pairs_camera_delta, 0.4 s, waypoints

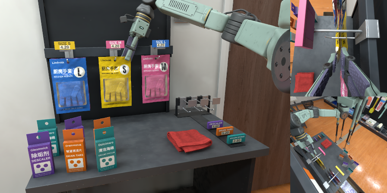R -72 -167 823, -39 91 14, -25 -25 94, 10. Base. Camera 1056, -2 -97 -26

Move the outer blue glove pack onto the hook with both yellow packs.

position x=+18 y=-58 z=-14 rotation rx=+4.9 ry=-0.5 rz=+1.5 grip=+4 | base forward=+0 left=+0 turn_left=+0.0
